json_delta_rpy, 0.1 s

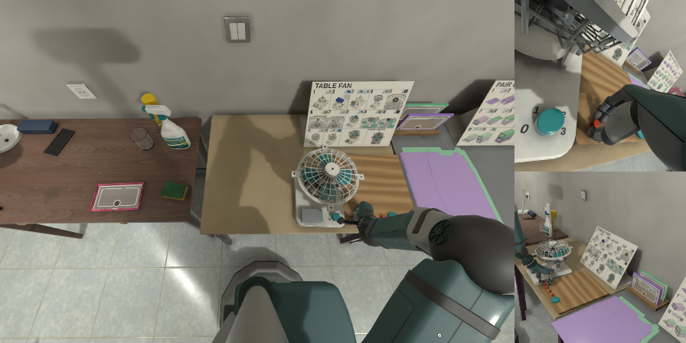R 341 430 32, 2 -1 -100, 55 84 0, 20, tips 15 29 125, 21 64 126, 4 65 125. Base. Head 90 65. Camera -60 234 884, 0 42 -91, 100 0 0

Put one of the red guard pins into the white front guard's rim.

{"arm": {"grip": 0.11, "thumb": {"thumb_x": 0.0, "thumb_y": 2.9, "thumb_z": 0.0}, "index": {"index_x": 0.0, "index_y": -3.1, "index_z": 0.1}, "middle": {"middle_x": 0.0, "middle_y": -3.4, "middle_z": 0.1}}}
